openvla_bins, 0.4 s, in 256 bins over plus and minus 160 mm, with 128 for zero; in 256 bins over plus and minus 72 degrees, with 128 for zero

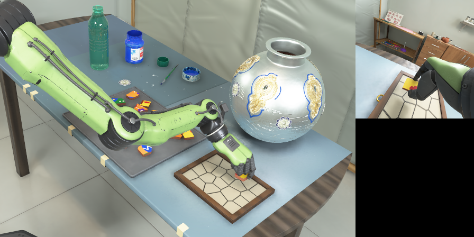R 194 160 1302, 21 77 61, 68 33 -66, 17, tips 15 25 124, 15 69 125, 6 45 63, -10 43 56. Base. Camera 932, 8 -81 -58

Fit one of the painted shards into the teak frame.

160 139 126 134 128 127 5 128 128 128 128 128 128 128 128 128 128 128 128 128 128 128
